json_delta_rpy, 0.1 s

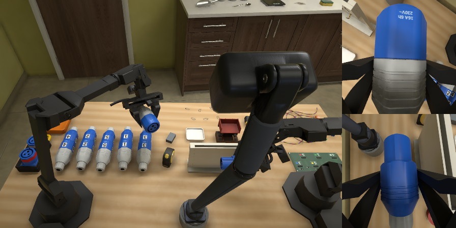R 111 -154 162, -1 49 -87, 100 -7 -5, 52. L 287 157 199, -43 -13 -89, -42 91 6, 52. Camera -326 113 836, 72 -5 -70, -6 -100 2

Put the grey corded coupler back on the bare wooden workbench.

{"right": {"position": {"x": -3.8, "y": -1.1, "z": -6.9}, "rotation": {"roll": 0.0, "pitch": -0.3, "yaw": 2.9}, "grip": 0.63}, "left": {"position": {"x": 4.6, "y": 3.2, "z": -1.1}, "rotation": {"roll": -0.3, "pitch": -0.1, "yaw": -2.8}, "grip": 0.64}}
